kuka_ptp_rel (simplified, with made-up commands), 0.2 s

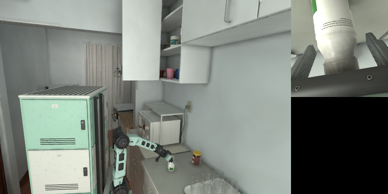R joints -13 -4 10 124 -10 13 13, 672 58 82, 69 24 -68, -32 95 0, 87. Torso joints 569. Camera 317 -1113 860, 8 98 -17, 100 -8 2

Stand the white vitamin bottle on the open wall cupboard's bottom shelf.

PTP_REL {A1 9.28, A2 0.53, A3 8.23, A4 8.18, A5 7.07, A6 -20.18, A7 -8.55}
GRIP(69.3)
